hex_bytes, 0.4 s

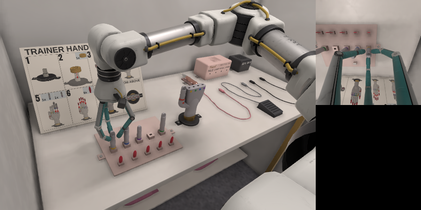R -105 447 471, 0 100 0, -100 0 -2, 21, tips 0 -17 199, 15 9 199, -15 8 200. Camera 525, 5 56 82, 100 -8 0

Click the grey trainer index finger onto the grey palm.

80380081D800800800FF980083C8008027FF80E811805801
